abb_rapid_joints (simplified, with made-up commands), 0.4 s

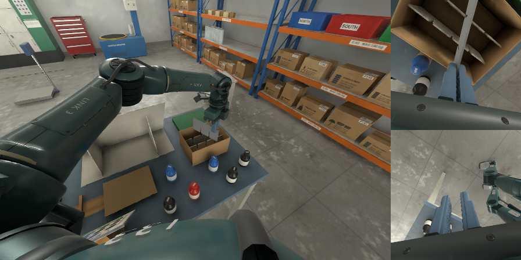R joints 113 83 -94 124 -77 104 -47, 331 -350 320, 0 0 -100, -100 0 0, 16. L joints 94 11 -112 58 -75 75 -67, 578 81 161, -1 -1 -100, 93 -36 0, 3. Torso joints 455. Base. Head 17 43. Camera 109 25 588, 70 22 -68, 29 -96 0
T_ROB_R: MoveAbsJ [113.2,82.7,-94.2,124.3,-76.9,103.7,-46.9], v10, fine, tool0;
T_ROB_R: g_MoveTo 16.0;
T_ROB_L: MoveAbsJ [94.0,11.2,-111.6,58.2,-74.8,74.7,-67.3], v10, fine, tool0;
T_ROB_L: g_MoveTo 2.5;
Set_torso [454.6];
Set_base [0.0,0.0,0.0];
Set_head [17.1,42.9];

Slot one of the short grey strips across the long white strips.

T_ROB_L: MoveAbsJ [93.7,14.6,-110.9,64.0,-76.9,73.4,-81.4], v60, fine, tool0;
T_ROB_L: g_MoveTo 5.5;
